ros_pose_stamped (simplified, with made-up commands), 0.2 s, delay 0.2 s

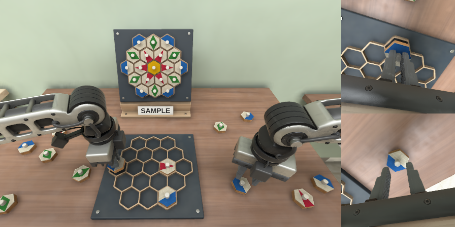R 286 -225 59, 0 0 -100, -50 -87 0, 29. L 367 126 61, 1 0 -100, 100 -2 1, 10. Base. Camera 121 -8 477, 71 -7 -70, -9 -100 0
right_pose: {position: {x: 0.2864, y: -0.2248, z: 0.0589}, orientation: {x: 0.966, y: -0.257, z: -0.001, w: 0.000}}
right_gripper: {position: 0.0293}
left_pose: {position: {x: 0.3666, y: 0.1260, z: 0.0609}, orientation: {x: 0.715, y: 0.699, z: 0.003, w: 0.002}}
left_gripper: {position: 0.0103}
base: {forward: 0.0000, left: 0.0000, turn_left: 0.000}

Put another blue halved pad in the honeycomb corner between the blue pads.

right_pose: {position: {x: 0.2864, y: -0.2246, z: 0.0489}, orientation: {x: 0.966, y: -0.257, z: -0.001, w: 0.002}}
left_pose: {position: {x: 0.3666, y: 0.1257, z: 0.0564}, orientation: {x: 0.715, y: 0.699, z: 0.003, w: 0.003}}
left_gripper: {position: 0.0003}
base: {forward: -0.0001, left: 0.0000, turn_left: 0.000}
